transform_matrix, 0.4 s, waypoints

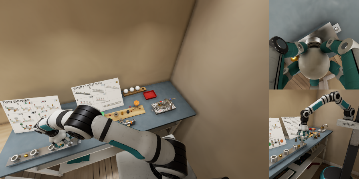R 417 574 97, 0 0 -100, -100 -7 0, 48, tips 0 -32 147, 30 -10 147, 18 25 147, -19 27 147, -31 -9 147. Base. Camera 18 167 910, 66 -21 -72, -30 -95 0
matrix: 0.073 -0.997 0.003 0.417 -0.997 -0.073 0.000 0.574 0.000 -0.003 -1.000 0.097; gripper: 0.048; thumb: 0.000 -0.032 0.147; index: 0.030 -0.010 0.147; middle: 0.018 0.025 0.147; ring: -0.019 0.027 0.147; little: -0.031 -0.009 0.147
base: 0.000 0.000 0.000

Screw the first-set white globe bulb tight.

matrix: -0.687 -0.726 -0.001 0.417 -0.726 0.687 -0.003 0.574 0.003 -0.001 -1.000 0.096; gripper: 0.030; thumb: 0.000 -0.023 0.142; index: 0.015 -0.004 0.139; middle: 0.009 0.013 0.140; ring: -0.009 0.013 0.140; little: -0.014 -0.004 0.139
